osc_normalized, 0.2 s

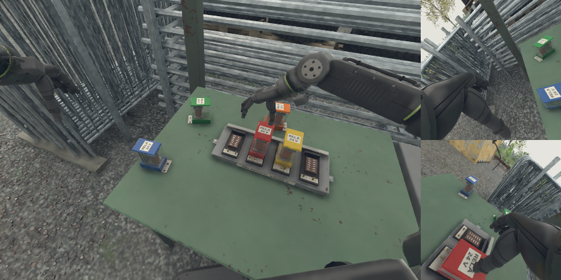R 518 -206 173, -7 4 -100, 54 84 -1, 73, tips 13 -4 104, 18 82 106, 3 82 105, -11 83 102, -23 81 89. L 495 278 298, 0 0 -100, -100 0 0, 81, tips 13 10 103, 18 -89 104, 3 -90 105, -11 -90 102, -24 -88 86. Base. Camera 129 -10 556, 64 -8 -77, -12 -99 0

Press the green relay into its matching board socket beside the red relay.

[0.237, 0.204, -0.011, -0.004, -0.004, -0.354, -0.79, 0.000, 0.006, 0.001, 0.000, 0.000, 0.000, 0.000, 0.000, 0.000, 0.000, 0.000, 0.000, 0.000, 0.000, 0.000, 0.003, 0.001, -0.002, 0.000, 0.000, 0.000, -1.00, 0.000, 0.000, 0.000, 0.000, 0.000, 0.000, 0.000, 0.000, 0.000, 0.000, 0.000, 0.000, 0.000, 0.000, 0.000, 0.000, 0.000, 0.000]
